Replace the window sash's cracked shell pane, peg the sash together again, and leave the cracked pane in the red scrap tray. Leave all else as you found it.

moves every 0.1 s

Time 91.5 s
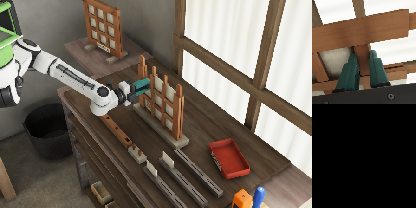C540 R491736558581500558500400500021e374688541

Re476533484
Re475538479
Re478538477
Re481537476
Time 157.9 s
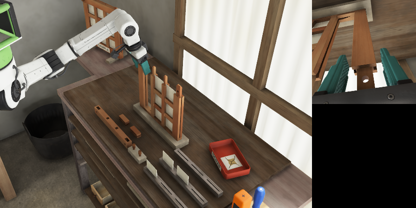C540 R485724568521597515442500582056e398695536

R499502499489500515500
R499502499490500513500
R500501499493500510500
R500500499496500506500
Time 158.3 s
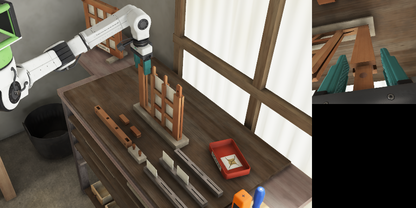C540 R485725568502600501442500582056e409686536

hold
hold
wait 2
R499500500500500500460
R500500500500500500460
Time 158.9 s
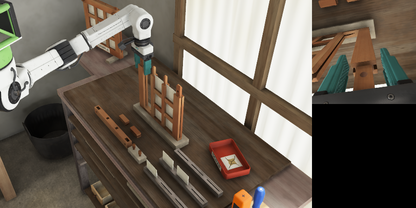C540 R485725568500600500442500582056e411686536

R500500500500500500460
hold
R500499500500500500460
R500499500500500500460
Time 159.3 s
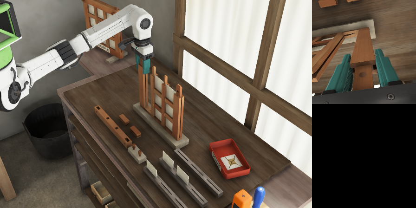C540 R485725568500600499442500582040e411686536

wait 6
R500499500500500500510
R500499500500500500505
hold
hold
hold
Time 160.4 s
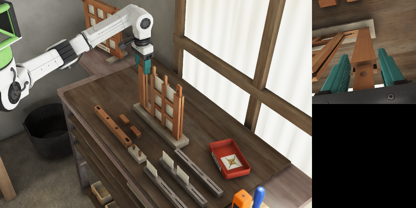C540 R485725568500600500442500582049e411685536

hold
hold
hold
hold
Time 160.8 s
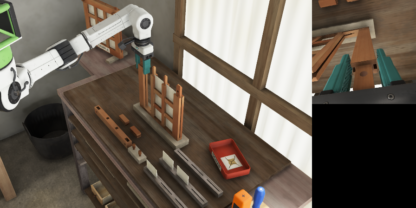C540 R485725568500600500442500582044e411685536

hold
R499497500
R499495500
R500495500
hold
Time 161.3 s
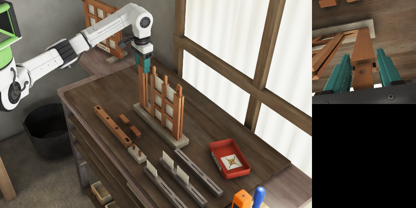C540 R485724568500600500442500582044e411685536

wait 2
R500500499500500500460
R500500499500500500460
R500500500500500500460
hold
R500499500501500500460
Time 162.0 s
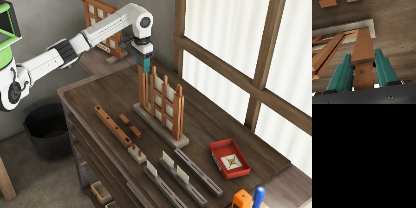C540 R485724568500600500442500582036e411685536

R500499499501500500464
hold
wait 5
R499499501
hold
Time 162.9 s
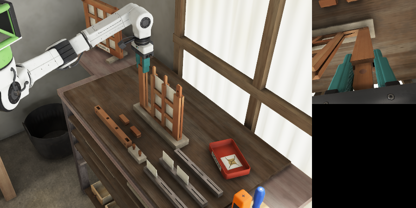C540 R485724568500600500442500582035e411685536

hold
R500499500
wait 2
R500494500e498494502
R500488500e499488504
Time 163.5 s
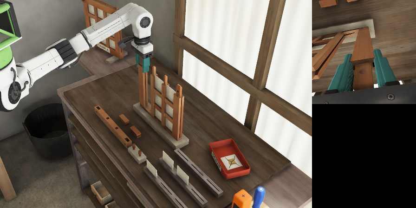C540 R485723568500600500442500582035e411684537

R500484500e498485504
R500484500500500500500e497483504
R500485500e498483504
R500487500500501500500e499486503
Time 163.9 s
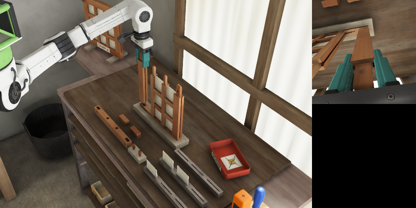C540 R485717568500600500442500582035e410677538

R500491499500508500500
R500496499500516500500
R500499500500523500500
R500499500500527500500
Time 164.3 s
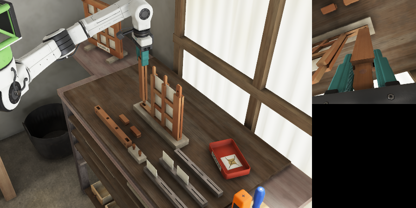C540 R485715568500600500460500592035e410675539

R499499500500531500500
R500499500500534500500
R500499500500537500500e497494501
R500499499500539500500
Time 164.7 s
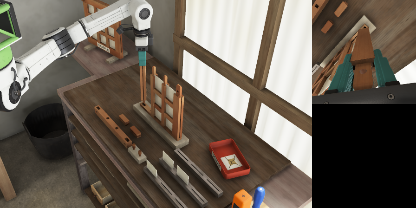C540 R485715568500600500500500600035e409674539

R499500500500542500500
R500500500500544500500
R500499500500546500500
R500499499500547500500
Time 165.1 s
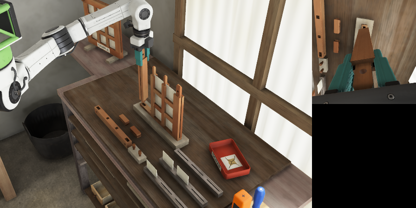C540 R485715568500600500565500576035e409673539

R500499500500547500500e498494501
R500499500500547500500
R500499500500546500500
R500499500500545500500
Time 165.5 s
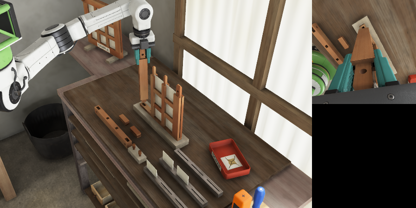C540 R485715568500600500596500527035e409671540

R499499500500544499500
R499499499500542499500e497494502
R500499499500539500500
R501499500500536500500
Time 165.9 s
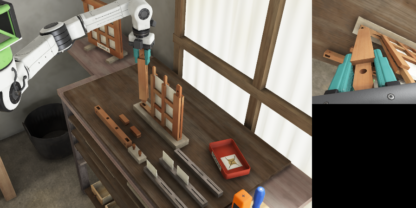C540 R485715568500600500592500460035e408669540

R500499500500532500500
R500499500500529500500
R500499499500525500500
R500499499500521500500
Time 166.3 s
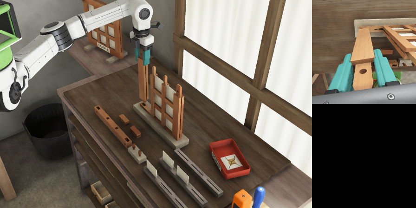C540 R485715568500600500567500426035e408669540

R500499500500513500500
hold
hold
hold
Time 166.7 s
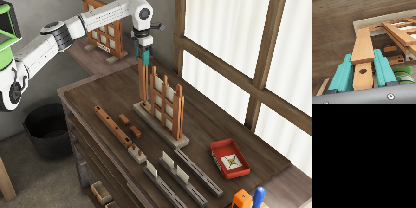C540 R485715568500600500558500418035e408669540

R499504499
R498508499
R498510500
R499509500
